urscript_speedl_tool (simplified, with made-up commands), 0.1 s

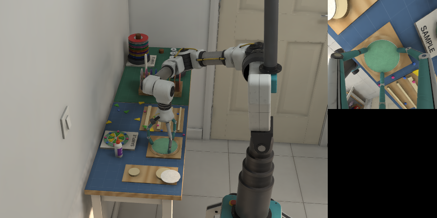R 5 1315 1677, 0 100 0, -36 0 93, 101, tips 0 -57 199, 49 28 199, -50 28 199. Base. Camera 2099, 0 56 83, 100 0 0

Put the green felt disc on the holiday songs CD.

speedl(in_tool([0.000, 0.001, -0.032, 0.00, 0.00, 0.00]), a=5)
rq_move(96)
set_thumb([0.000, -0.011, 0.000])
set_index([0.000, 0.000, 0.000])
set_middle([0.000, 0.000, 0.000])
set_base([0.000, 0.000, 0.00])
